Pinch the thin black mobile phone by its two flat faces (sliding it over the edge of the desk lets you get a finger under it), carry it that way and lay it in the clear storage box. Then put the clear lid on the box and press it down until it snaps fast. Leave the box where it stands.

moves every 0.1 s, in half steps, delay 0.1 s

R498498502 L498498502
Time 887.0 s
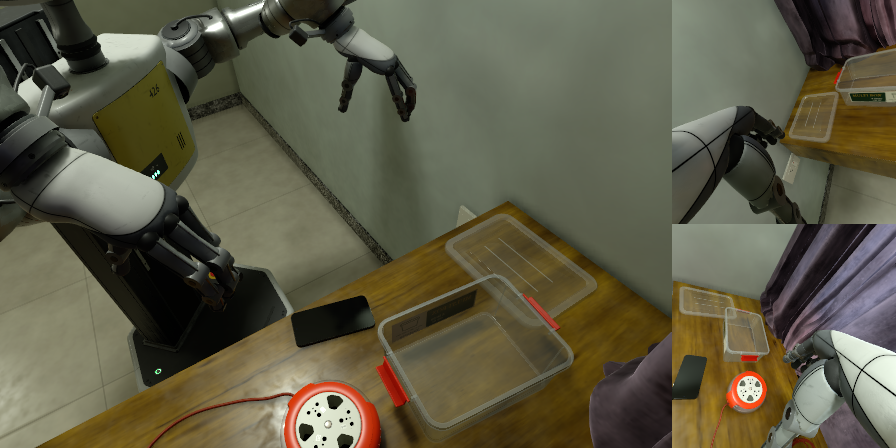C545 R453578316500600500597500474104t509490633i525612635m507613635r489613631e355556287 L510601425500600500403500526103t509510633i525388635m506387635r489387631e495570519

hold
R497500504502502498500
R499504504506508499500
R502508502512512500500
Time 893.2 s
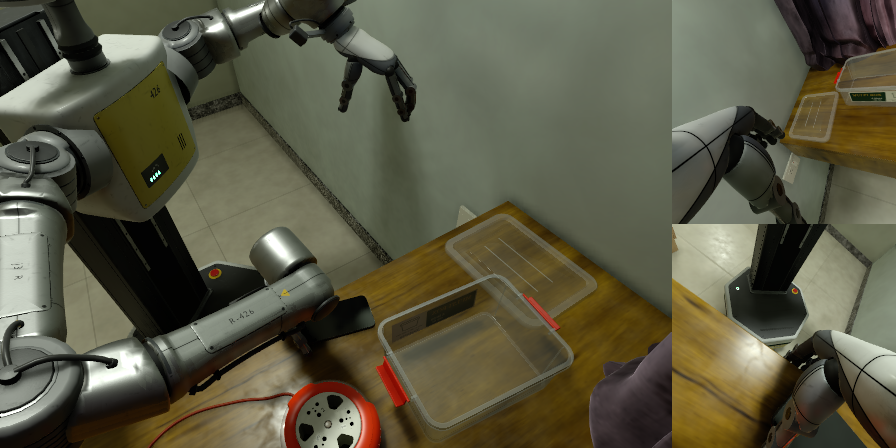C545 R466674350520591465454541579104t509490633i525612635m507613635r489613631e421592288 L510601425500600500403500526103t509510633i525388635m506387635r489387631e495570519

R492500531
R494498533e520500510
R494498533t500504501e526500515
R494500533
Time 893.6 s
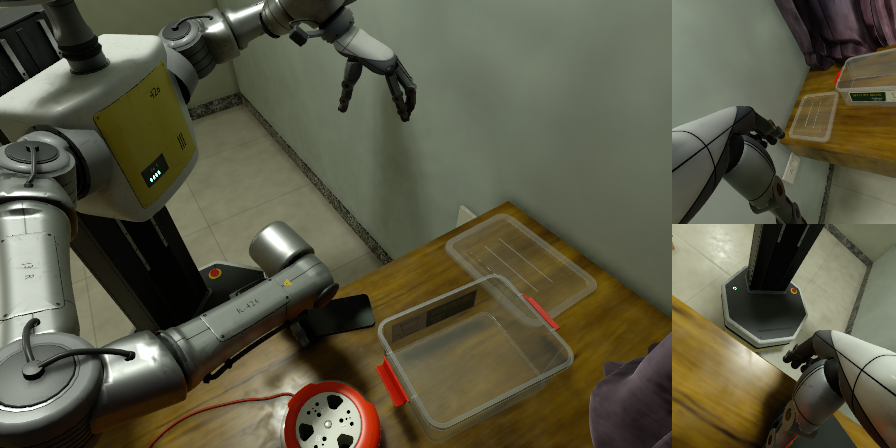C545 R464674356520591464454541579104t508488632i525612635m507613635r489613631e425592290 L510600425500600500403500526103t509510633i525388635m506387635r489387631e495570519

R496500530
R497498524t501505502
R499498516
R499500506
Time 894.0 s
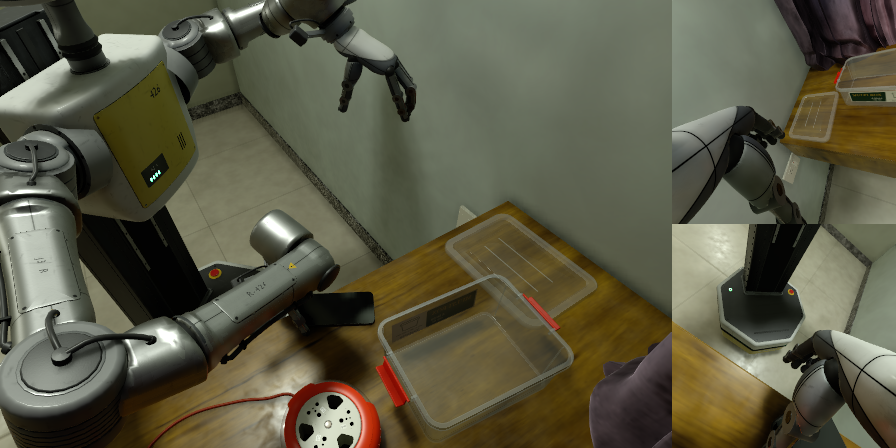C545 R464674362520591464454541579104t509488632i525612635m507613635r489613631e428592292 L510601425500600500403500526103t509510633i525388635m506387635r489387631e495570519

Rt501505502
hold
R500500502
R500496510t501505502
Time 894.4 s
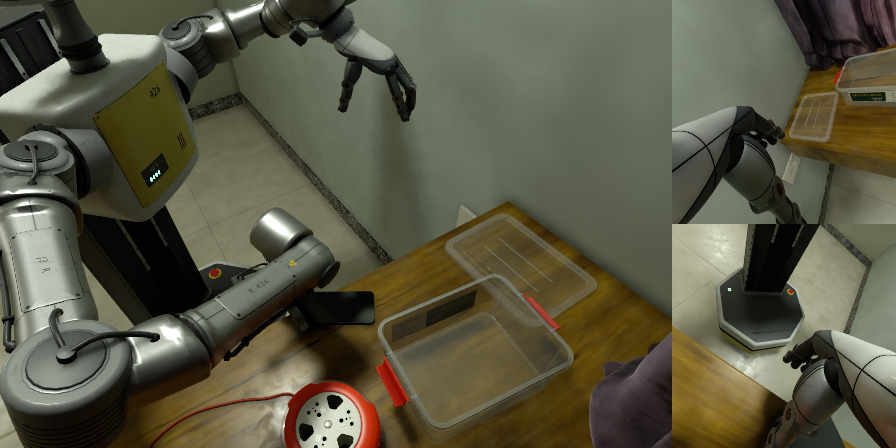C545 R464674362520591464454541579104t509489633i525612635m507613635r489613631e429593292 L510601425500600500403500526103t509510633i525388635m506387635r489387631e495570519

R501492518
R501494525
R503496529
R505498529
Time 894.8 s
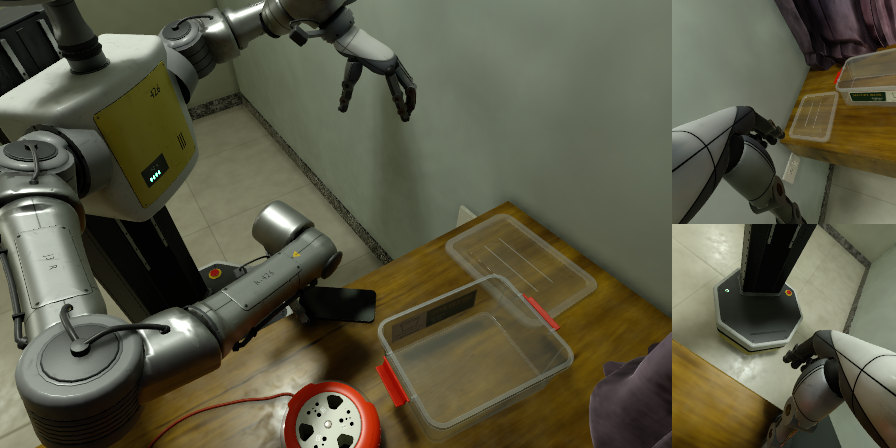C545 R465673367520591465454541579104t509493634i525612635m507613635r489613631e433593295 L510601425500600500403500526103t509510633i525388635m506387635r489387631e495570519

R505500529t500501500
R505500527t500500501
R507498528t500500501
R507498526
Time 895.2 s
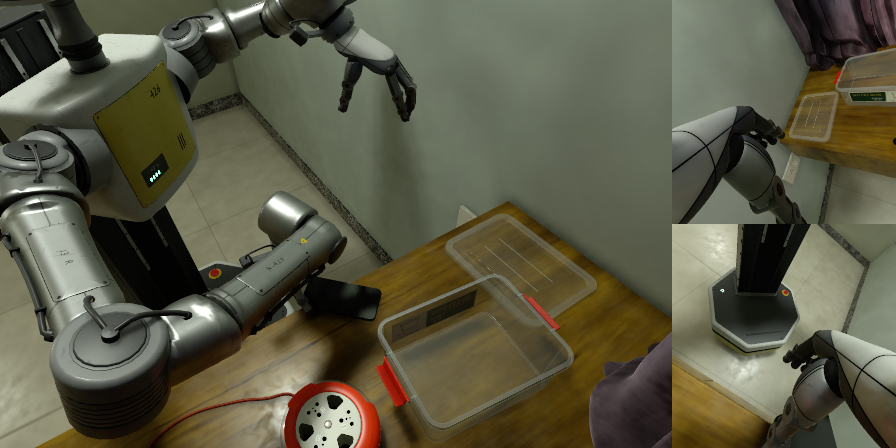C545 R466673373520591464454541579104t509492634i525612635m507613635r489613631e438594299 L510601425500600500403500526103t509510633i525388635m506387635r489387631e495570519

R505496519t500499500
R500488508
R498478500t500499499
R496476497t500499500
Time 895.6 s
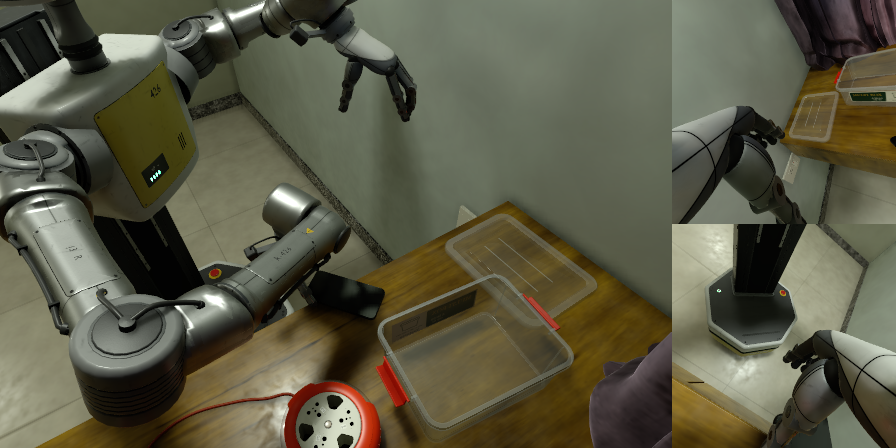C545 R467671375520591465454541579104t509491633i525612635m507613635r489613631e439593300 L510601425500600500403500526103t509510633i525388635m506387635r489387631e495570519

R496480497t500499500
R498488500
R500494500500502500500
hold
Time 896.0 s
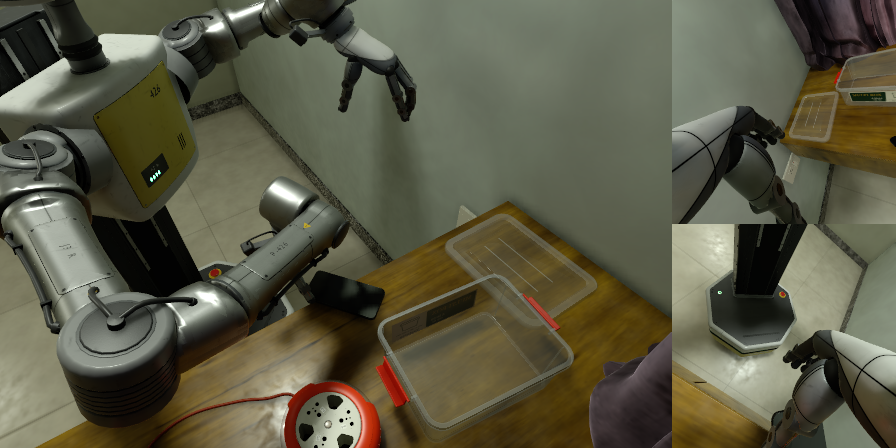C545 R467668375520591465455541579104t509490633i525612635m507613635r489613631e439592300 L510601425500600500403500526103t509510633i525388635m506387635r489387631e495570519

hold
R502498498493498495500t500503501i500499501m500498500r500498500
R507496493484496489500t501507501i500495501m500495500r500495500
R511500494473492483500t502510501i500492501m500492500r500492500
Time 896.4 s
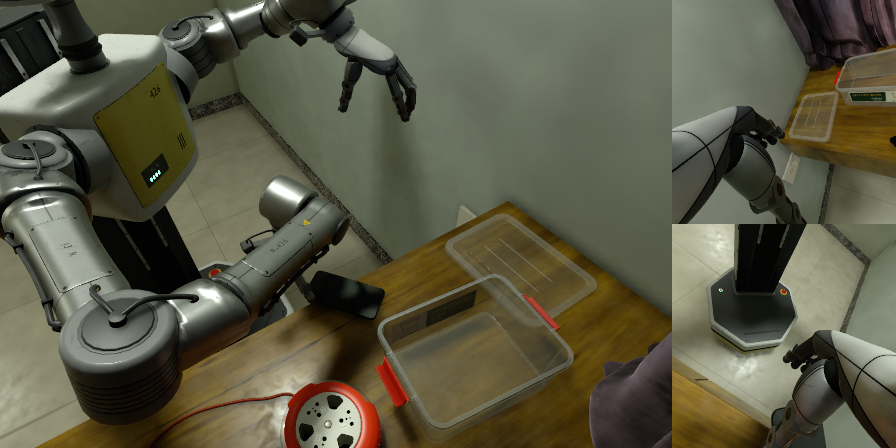C545 R468668374524588460455547576101t509493634i525610636m507611635r489611631e441590301 L510601425500600500403500526103t509510633i525388635m506387635r489387631e495570519

R513504498462490476500t502511500i500491500m500490500r500490500
R514508503452488473500t501509499m500489500r500489500
R516508503447486468500t501509500m500489500r500489500
R516506503446486465500t501509500i500497499m500489500r500489500e577480610
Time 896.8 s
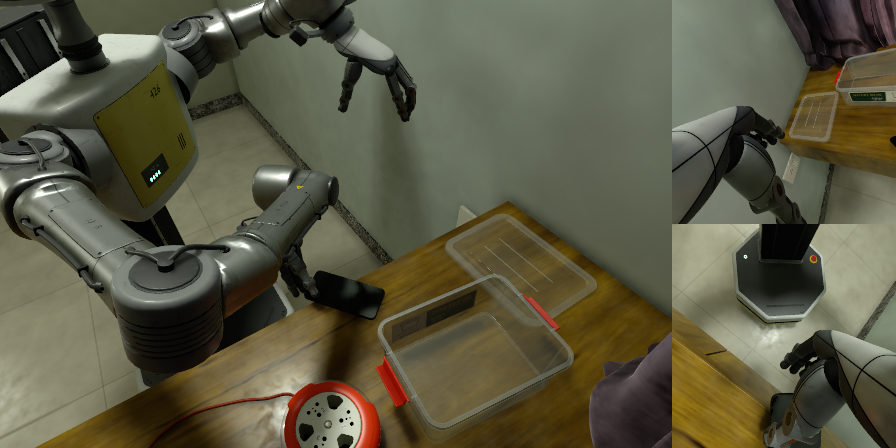C545 R472669372544565437462576552077t511506634i525600636m506598635r489598631e454586316 L510601425500600500403500526103t509510633i525388635m506387635r489387631e495570519

R515504505446486465500t502510500i500494499m500489500r500489500e571492617
R515502509451488468500t502510500i500491500m500489500r500489500e560504615
R513502509456490473500t502510500i500490500m500489500r500489500e546514602
R509504508467492480500t501509500i500489500m500489500r500489500
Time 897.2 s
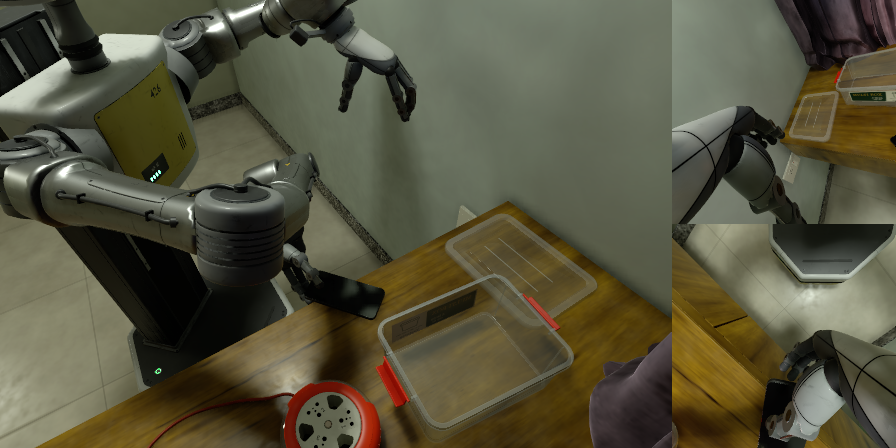C545 R477668373560527425478596517054t513518634i525591636m506584635r489584631e467585339 L510601425500600500403500526103t509510633i525388635m506387635r489387631e495570519

R503506507478494486500t501509500i500489500m500489500r500489500
R499504504489496494500t501508500i500489500m500495500r500495500
Rt500502500i500489500m500496500r500496500
Rt500503500i500494500
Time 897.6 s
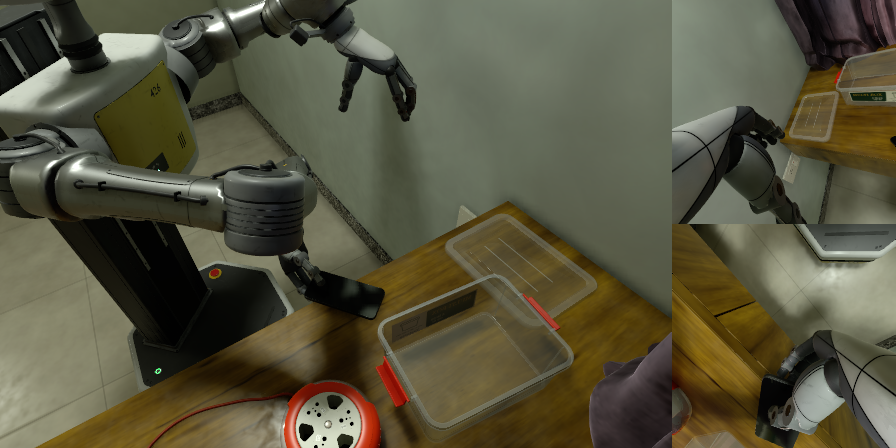C545 R478669374564515425484599507033t515527634i525577636m506575635r489575631e469588347 L510601425500600500403500526103t509510633i525388635m506387635r489387631e495570519

Rt500499500i500499500m500499500
Rt501508499i500497499m500497499
Rt500501500i500498500m500499500
R498498500t500503500i500497500m500499500
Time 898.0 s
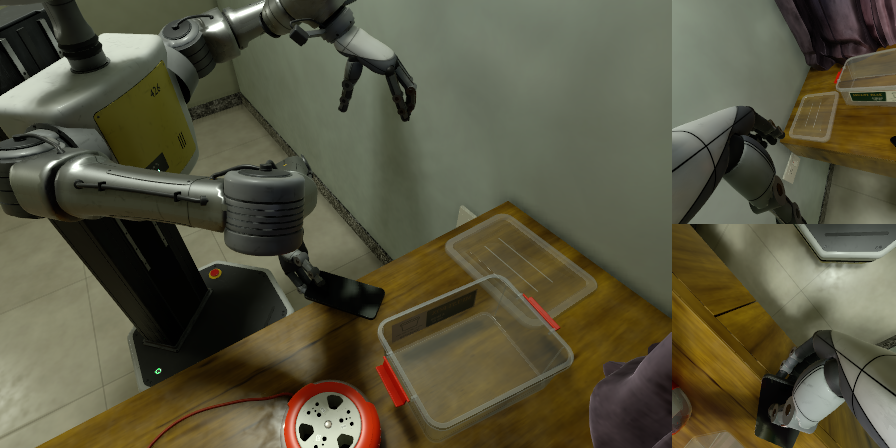C545 R478669374564516425484598507026t515531634i525573635m506572635r489573631e469588347 L510601425500600500403500526103t509510633i525388635m506387635r489387631e495570519

Rt500498500i500500501m500501500
Rt500499500i501500500
Ri500501500
hold
R498500498
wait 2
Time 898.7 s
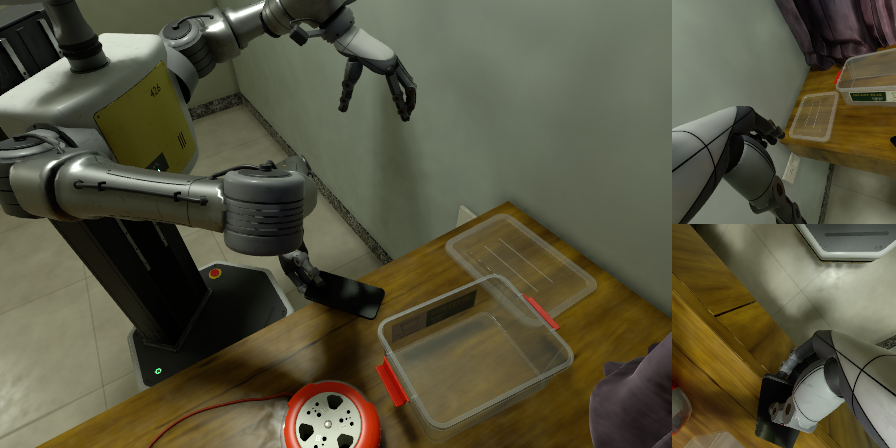C545 R478669374564516425484598507028t515529634i525573636m506573635r489573631e469588346 L510601425500600500403500526103t509510633i525388635m506387635r489387631e495570519

hold
Rt500502500i500496499m500497500r500496500
Rt501504500i500494499m500496500r500495500
Ri500495500m500496500r500495500
Rt501503500i500496500m500496500r500495500
Rt500503500i500497500m500496500r500495500
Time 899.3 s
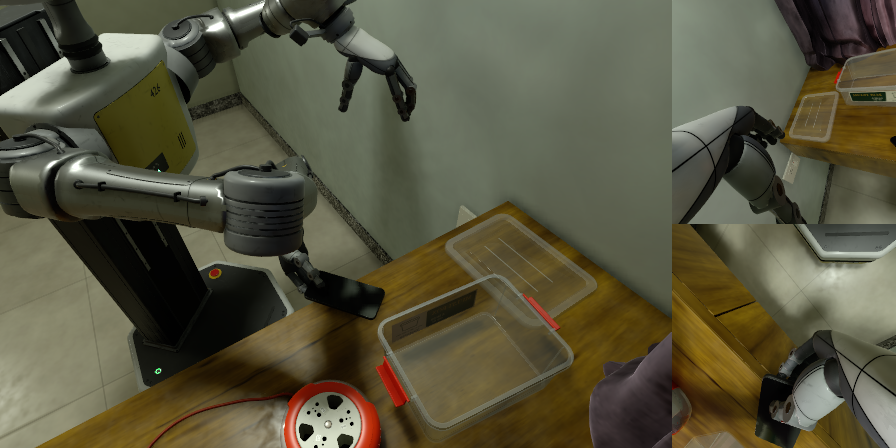C545 R478669374564516425484598507020t516533634i525568635m506569635r489568631e469588346 L510601425500600500403500526103t509510633i525388635m506387635r489387631e495570519

Ri500495500m500496500r500495500
Rt500503500m500496500r500495500
Rt500503500i500496500m500496500r500495500
Rt501503500i501500500m500496500r500495500
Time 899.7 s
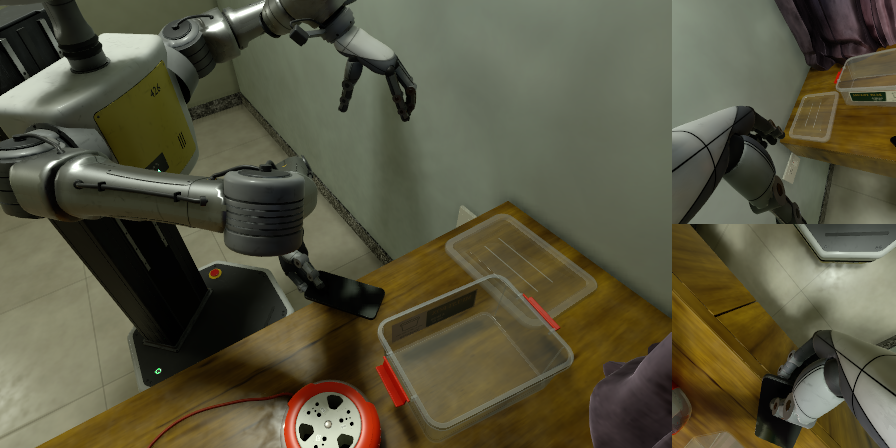C545 R478669374564516425484598507012t516535634i525564636m506564635r489562632e469588346 L510601425500600500403500526103t509510633i525388635m506387635r489387631e495570519

Rt501503500i500501500m500496500r500499500
Rt501503500i500501500m500495500
Rt501504500m501500500
Rt500501500i500499500m500499500r500498499
Rt501512496i499492498m500496498r500497499
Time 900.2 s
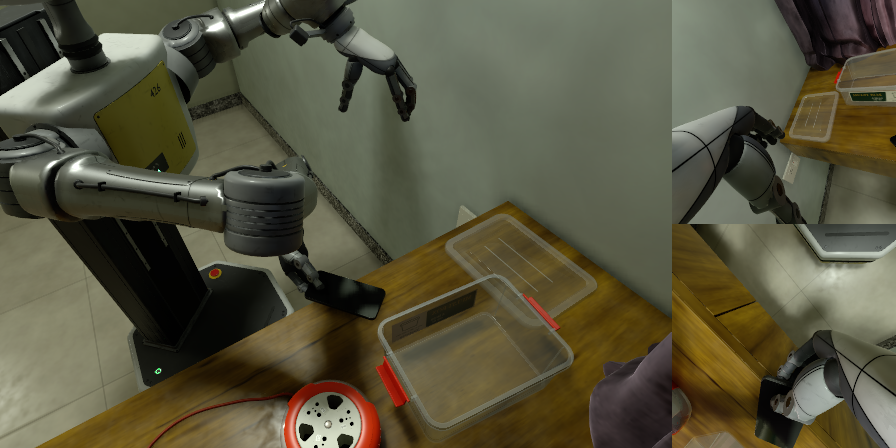C545 R478669374564516425484598507008t517539634i525564636m507562636r489561632e469588346 L510601425500600500403500526103t509510633i525388635m506387635r489387631e495570519

Rt502524490i498485494m499490495r500495498
Rt504532484i497482492m499488494r500494498
Rt503531485
Rt503531485i497482492m499488494
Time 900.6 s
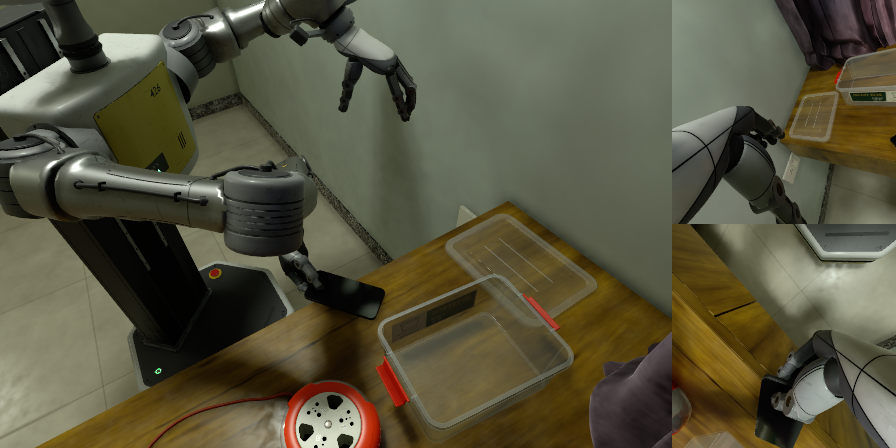C545 R478669374564516425484598507003t517542633i524561635m506560635r489559631e469588347 L510601425500600500403500526103t509510633i525388635m506387635r489387631e495570519

Rt503530485r500495498
Rt503531485
R498490500t503531485
R496478499t503531485
R496462499t503531485
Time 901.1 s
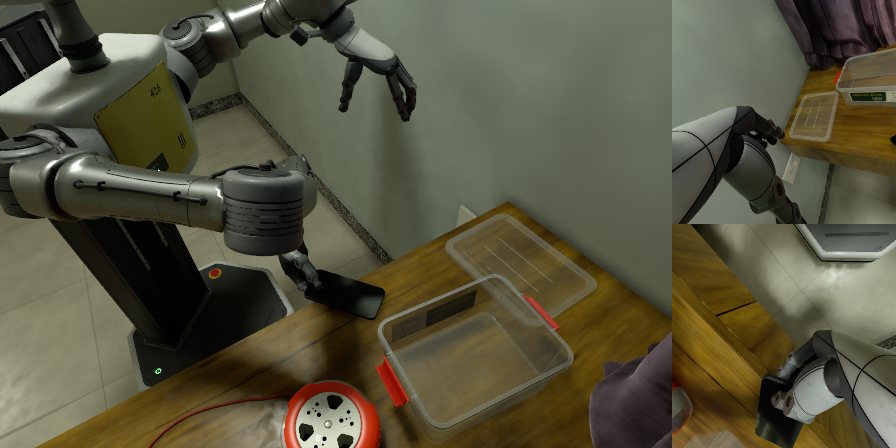C545 R478668374564516425484598507003t517541633i525561635m506560635r489559631e469587346 L510601425500600500403500526103t509510633i525388635m506387635r489387631e495570519

R498448500t503531485
R498448498t503531485i497483493
R498460500t503531485
R498476500t503531485
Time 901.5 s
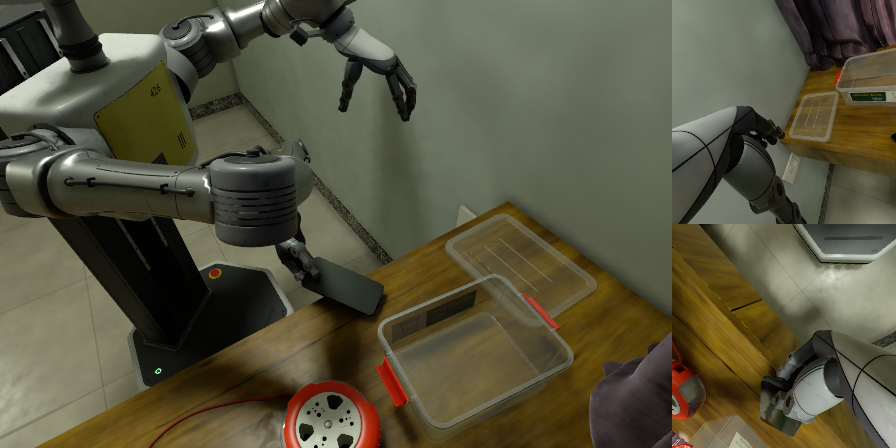C545 R478658374564516425484598507003t517541634i525561635m506560635r489559631e468579344 L510601425500600500403500526103t509510633i525388635m506387635r489387631e495570519

Rt503531485
Rt503531485
R498498500t503531485
Rt503531485
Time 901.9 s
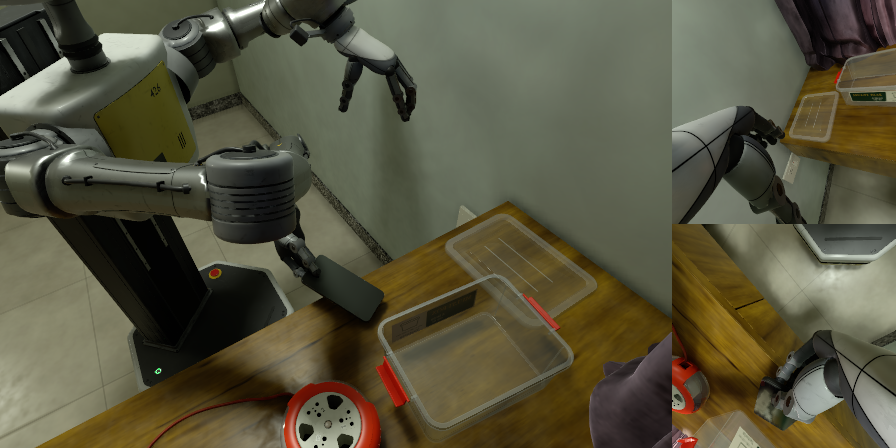C545 R478656374564516425484598507003t517541634i525561635m506560635r489558631e468578344 L510601425500600500403500526103t509510633i525388635m506387635r489387631e495570519

R498488498t502531485
R500470498t502531485
R501440496t502531485e488434498
R503410494498498498500t502531485e480396500
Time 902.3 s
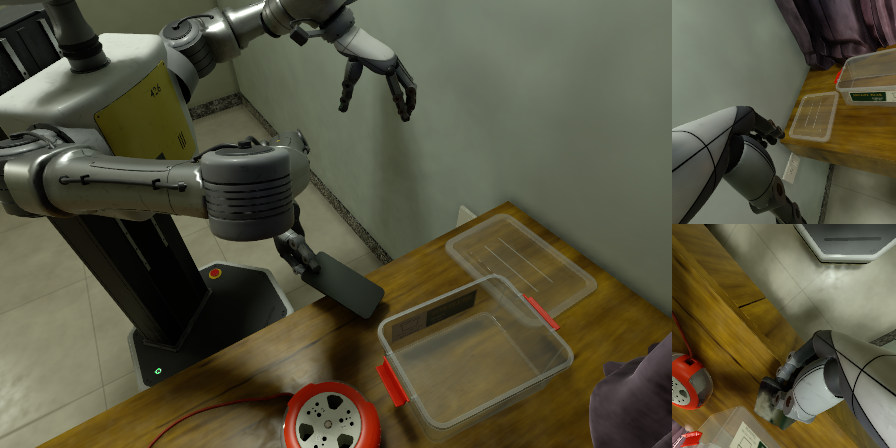C545 R478652374564516425484598507003t517541634i525561635m506560635r489558631e468576343 L511601425500600500403500526103t509510633i525388635m506387635r489387631e495570519

R503390493498496500500t502531485e466390485
R503380493t502531485e459404472
R514384482500492500500t502531485e446414451
R533396464500484502500t502531485e434426430
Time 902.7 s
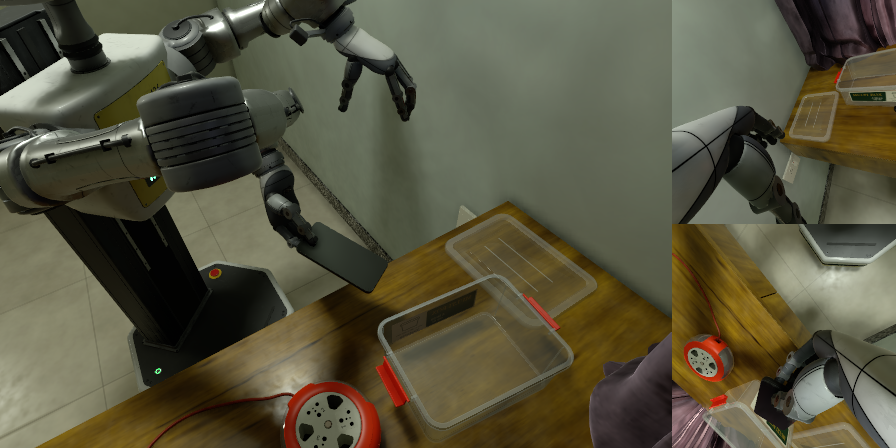C545 R480626372567517428483598506003t517541634i525561635m506560635r489558631e458550337 L510601426500600500403500526103t509510633i525388635m506387635r489387631e495570519

R554424443497474506500t502531485e426450409
R571460424497464507500t502531485
R582488414497458507500t502531485e422518385
R587498409497456507500t502531485
